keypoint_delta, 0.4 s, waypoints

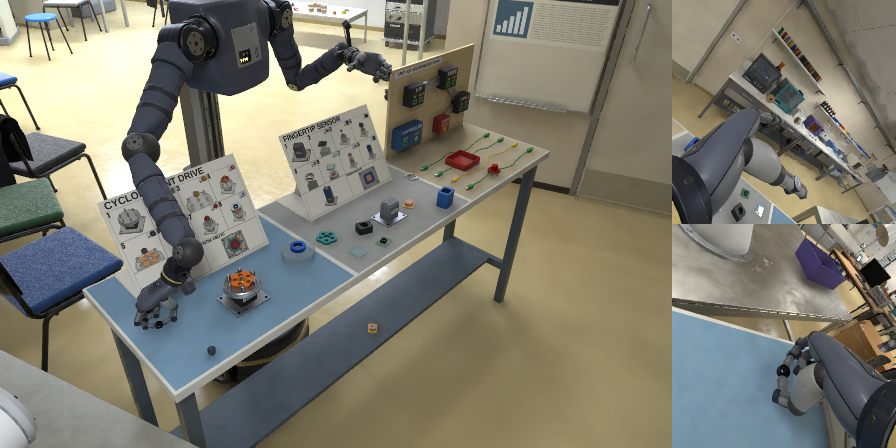R -439 947 943, 1 100 0, -93 0 -37, 7, tips 17 30 106, 18 62 108, 6 43 69, -9 40 61, -21 39 55. L 107 498 1624, -13 7 -99, -99 6 14, 96, tips 15 12 123, 21 -106 124, 4 -106 125, -13 -107 122, -28 -104 102. Base. Camera 963, 1 56 83, 100 -1 0

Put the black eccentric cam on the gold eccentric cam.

R537466519491500502513500494t500502499i501496498m500500497r500501498l500501498 L499500500 B500500500
